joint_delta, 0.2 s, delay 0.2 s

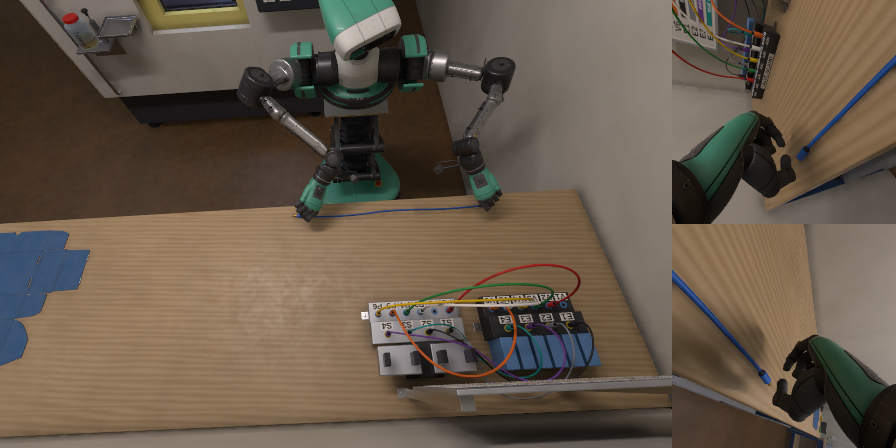R joints 137 28 -128 97 -112 84 -121, 611 -221 46, -7 -62 -78, 99 -11 0, 5, tips 18 32 107, 18 61 107, 6 44 74, -10 40 66, -22 39 59. L joints 124 64 -109 101 50 -78 35, 608 408 45, -4 56 -83, -100 -7 0, 5, tips 18 -32 106, 18 -61 108, 6 -44 74, -10 -40 66, -21 -39 60. Torso joints 155. Base. Camera 1148 -82 1003, -45 -3 -89, 4 100 -5

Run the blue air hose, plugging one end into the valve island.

R454428502458457570473501t500500500i500500500m500500500r500500500l501500500 L488454473508436459520500t500500500i500500500m499500499r500500499l501500500
